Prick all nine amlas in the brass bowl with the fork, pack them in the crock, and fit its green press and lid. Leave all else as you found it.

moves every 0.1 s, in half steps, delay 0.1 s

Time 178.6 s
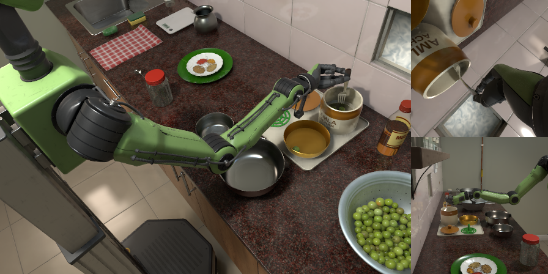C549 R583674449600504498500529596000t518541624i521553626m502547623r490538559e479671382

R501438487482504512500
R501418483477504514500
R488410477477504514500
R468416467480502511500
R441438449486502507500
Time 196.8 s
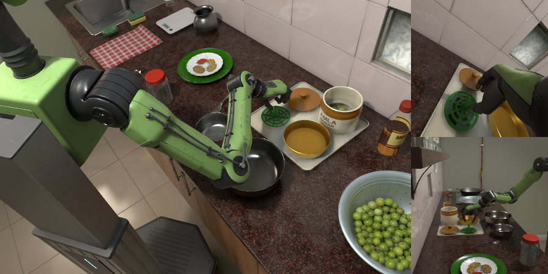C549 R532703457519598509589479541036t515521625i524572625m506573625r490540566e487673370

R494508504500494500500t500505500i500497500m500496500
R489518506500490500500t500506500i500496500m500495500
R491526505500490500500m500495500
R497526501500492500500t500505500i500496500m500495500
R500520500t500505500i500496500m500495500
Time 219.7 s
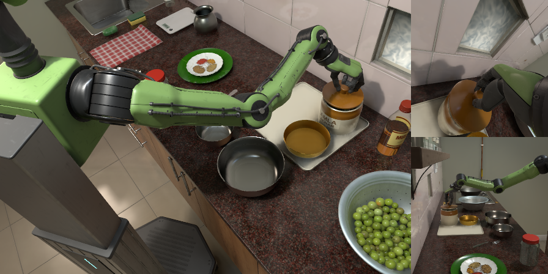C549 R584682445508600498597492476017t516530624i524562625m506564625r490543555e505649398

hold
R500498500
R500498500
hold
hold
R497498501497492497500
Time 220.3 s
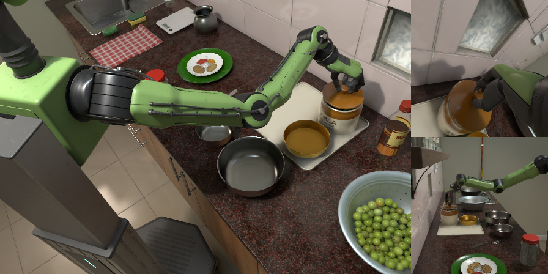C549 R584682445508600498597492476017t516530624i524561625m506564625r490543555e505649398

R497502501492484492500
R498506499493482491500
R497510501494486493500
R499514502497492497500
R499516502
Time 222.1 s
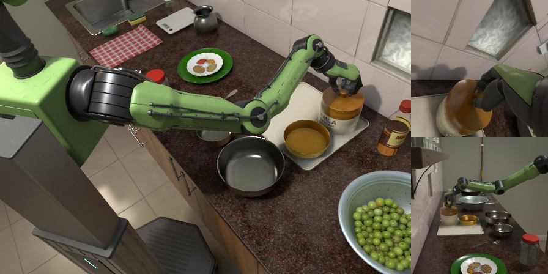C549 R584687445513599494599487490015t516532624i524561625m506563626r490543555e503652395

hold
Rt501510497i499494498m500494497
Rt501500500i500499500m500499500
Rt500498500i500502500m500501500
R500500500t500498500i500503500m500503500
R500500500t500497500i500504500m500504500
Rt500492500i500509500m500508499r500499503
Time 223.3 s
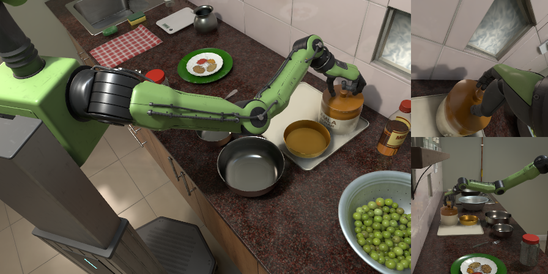C549 R584686445513599494599486490048t515515624i524578625m507579625r490542561e503652395

Rr500499503
Rr500499502
hold
hold
hold
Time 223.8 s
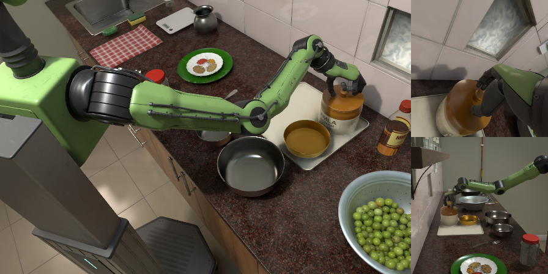C549 R584686445513599494599486490048t515515624i524578625m507578625r490540566e503652395

hold
R500500500501500498500
hold
hold
hold
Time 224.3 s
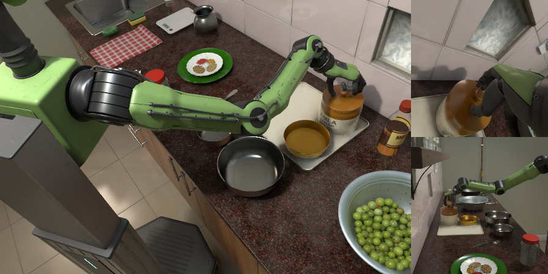C549 R584686445514599495598486490048t515515624i524578625m507578625r490540566e503652394

R499492497
R499480497498502499500
R496460498
R488442502500504500500
R467434506500504500500
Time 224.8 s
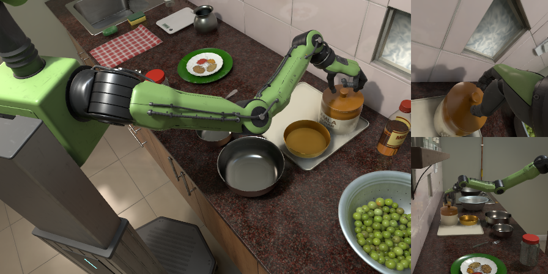C549 R583681445514599494598485489048t515515624i524578625m507578625r490540566e504651394

R443436511497502501500
R420444514498498499500
R406448516501496498500
R402452517504494495500
R407456515507494494500
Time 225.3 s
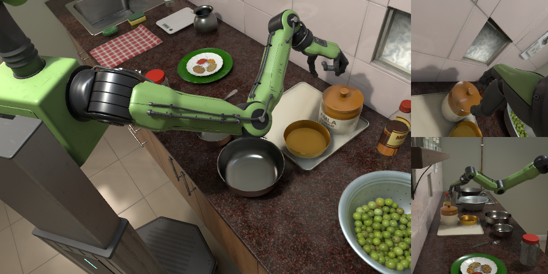C549 R565665448516599494598483489048t515515624i524578625m507578625r490540566e504652393

R430466511506494496500
R457480508504496500500
R478492506
R490498502
R497498503
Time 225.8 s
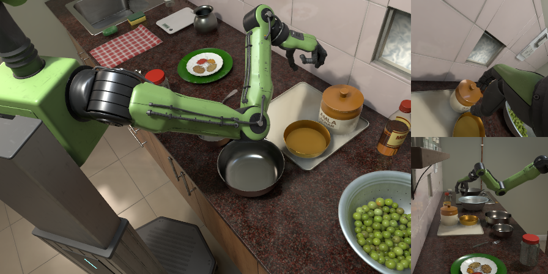C549 R552659450519598499598481492048t515515624i524578625m507578625r490540566e503655391

hold
hold
R500500500
hold
hold
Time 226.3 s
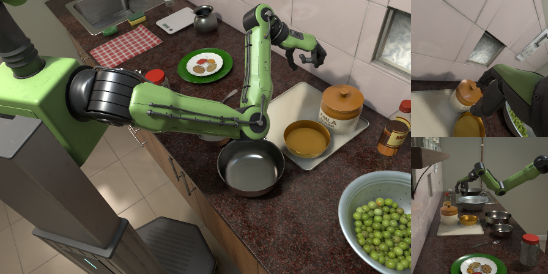C549 R552658450519598499598481492048t515515624i524578625m507578625r490540566e503655392

hold
hold
hold
hold
hold
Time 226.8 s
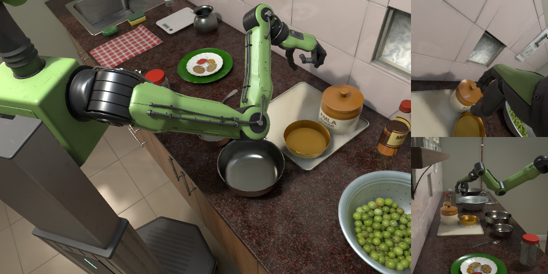C549 R552658450519598499598481492048t515515624i524578625m507578625r490540566e503655392

done
